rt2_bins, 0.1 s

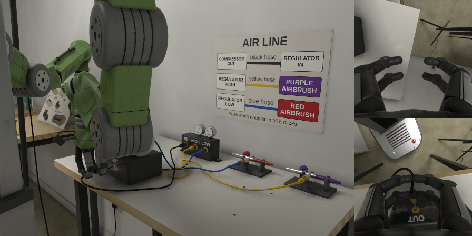R 252 62 32, 3 -1 -100, 43 90 0, 0, tips 18 -7 131, 18 6 131, -18 12 129, -18 -13 129. L 488 322 135, 0 0 -100, 11 99 0, 40, tips 19 28 130, 18 -28 131, -18 -28 131, -18 28 131. Base. Camera -329 -535 362, 86 47 -20, 48 -88 0

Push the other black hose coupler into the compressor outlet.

0 129 128 127 128 128 128 255 128 128 128 128 128 128 128 128 128 128 128 128 128 128 128 128 128 128 175 128 128 128 128 128 128 128 128 128 128 128 128 128 128 128
